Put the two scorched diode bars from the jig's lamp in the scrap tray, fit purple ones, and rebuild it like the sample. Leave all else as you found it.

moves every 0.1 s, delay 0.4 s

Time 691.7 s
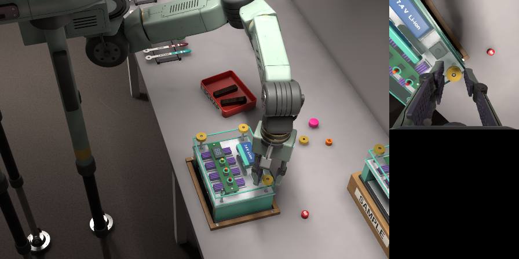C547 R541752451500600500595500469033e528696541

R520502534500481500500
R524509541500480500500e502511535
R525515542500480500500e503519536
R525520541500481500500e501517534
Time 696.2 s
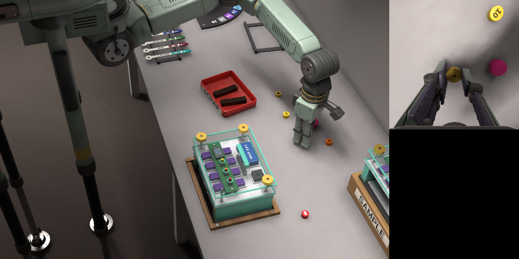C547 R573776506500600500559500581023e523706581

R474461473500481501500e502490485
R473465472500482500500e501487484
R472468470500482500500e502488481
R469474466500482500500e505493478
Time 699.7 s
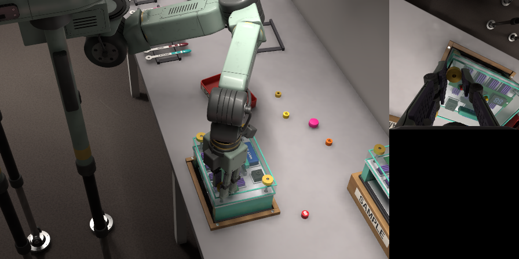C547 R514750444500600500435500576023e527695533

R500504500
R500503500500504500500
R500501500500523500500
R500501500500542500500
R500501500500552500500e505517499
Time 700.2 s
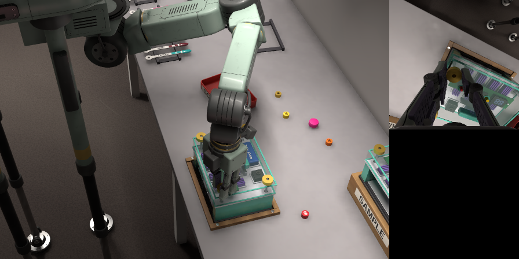C547 R514751444500600500435500576023e527695533

R501501500500554500500
R501501500500554501500
R501501500500555500500
R501501500500555500500
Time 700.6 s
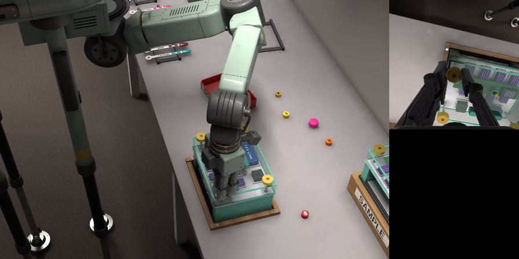C547 R514752444500600500462500592023e528697533

R501501500500556500500
R501501499500555500500e501504499
R501501499500555500500e500499500
R501501499500554500500
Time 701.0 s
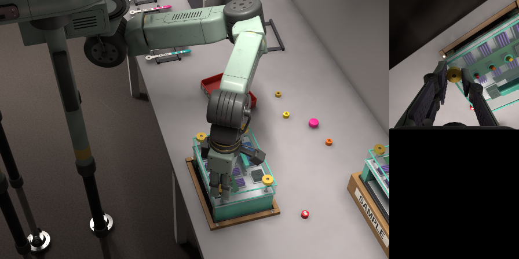C547 R514752444500600500540500592023e530703532

R501501499500554500500
R501501499500555500500e500500500
R501501499500555500500e499494501
R501501499500554500500
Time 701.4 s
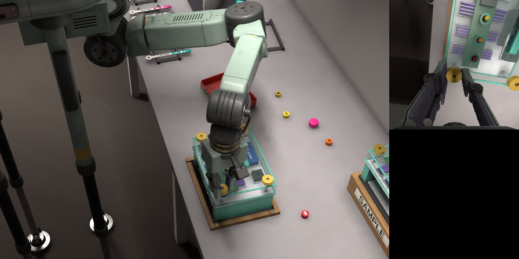C547 R514752444500600500594500533023e530705532

R501501498500555500500
R500501498500556500500e499497499
R500501498500555500500
R500501498500554500500
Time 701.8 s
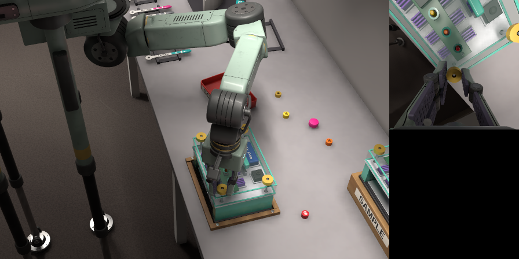C547 R514752444500600500589500455023e530706532

R500501499500554500500
R500501499500555500500e499495500
R500501499500555500500e498491500
R499501499500554500500
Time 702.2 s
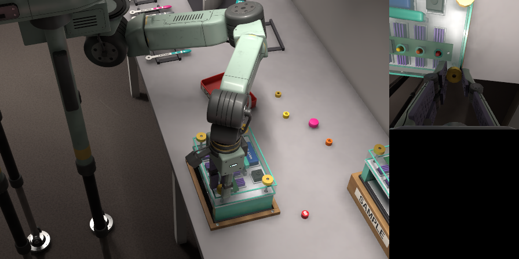C547 R514752444500600500529500404023e530706532

R499501499500555500500
R499501499500555500500
R499501499500551500500
R499500499500533500500
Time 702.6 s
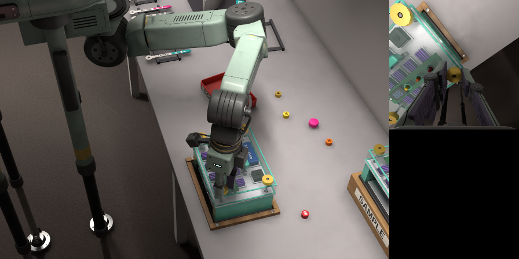C547 R514752444500600500451500413023e530706532

R499500499500512500500
hold
hold
R499501499500499500510
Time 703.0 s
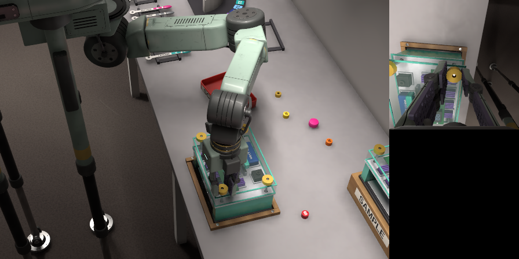C547 R514752444500600500403500474023e531709531

hold
R500500500
hold
R500500500500496500500
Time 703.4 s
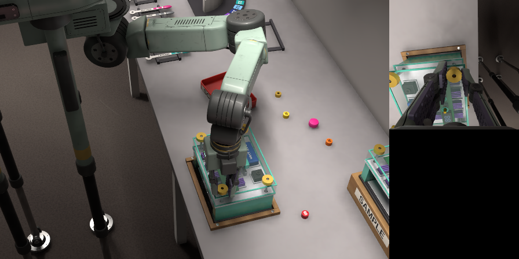C547 R514752444500600500401500485023e531710531

R500500499500478500500e498487503
R500500500500458500500e496476506
R500499501500448500500
R500500500500447500500
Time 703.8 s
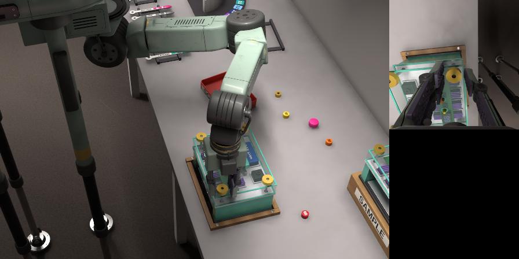C547 R514752444500600500401500484033e531710531

R501500499500445500500
R501500500500445500500e498492502
R500500500500445500500
R500500500500446500500
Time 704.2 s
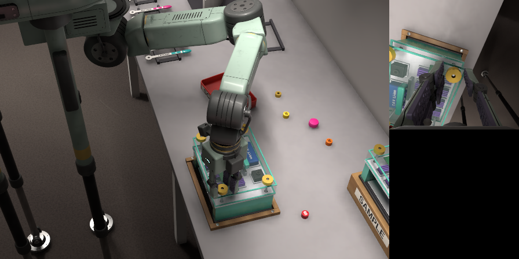C547 R514752444500600500422500437033e530703532

R500500500500446500500
R500500500500446500500
R500500500500446500500e498493502
R501499500500446500500e500499502
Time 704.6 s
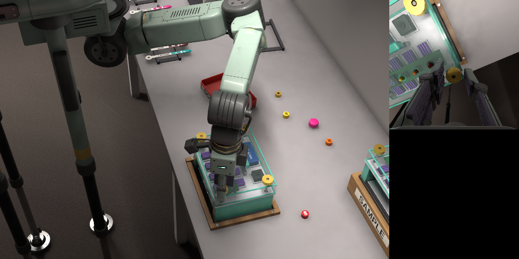C547 R514752444500600500492500400033e528699533

R500500501500445500500e502506501
R500500501500446500500
R500500500500445500500e500500501
R500499500500446499500e501503500
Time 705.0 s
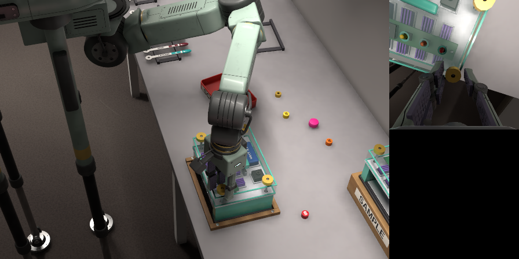C547 R514752444500600500566500425033e527694533

R500500500500446500500
R501500500500446500500e501502500
R500500501500446500500
R499501500500445500500e499497500
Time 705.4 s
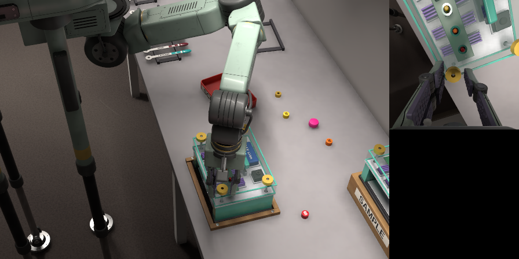C547 R514752444500600500600500496033e527694534

R500500500500445500500e501503500
R500499500500445500500
R500500501500446500500e500501500
R500500500500445500500e501503499
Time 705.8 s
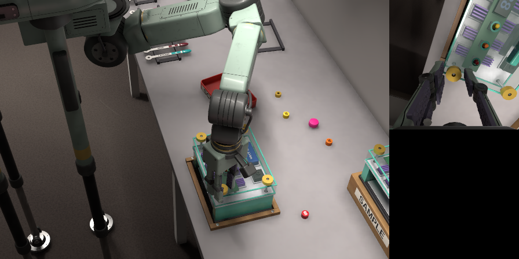C547 R514752444500600500573500568033e527694534

R500500500500446500500
R500500500500449500500
R499500500500468500500
R500500500500488500500
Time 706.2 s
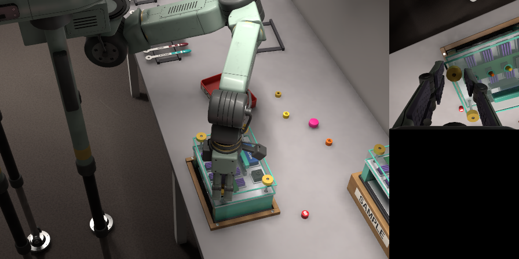C547 R514752444500600500500500600033e527694534

hold
R500500500500500500484
hold
hold
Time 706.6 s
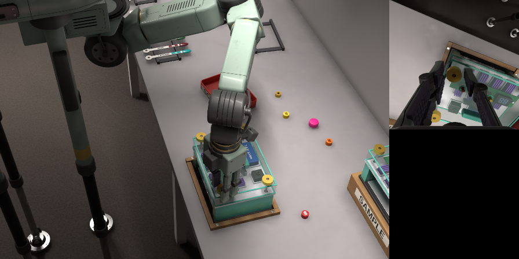C547 R514752444500600500438500579033e526691534

hold
hold
hold
hold
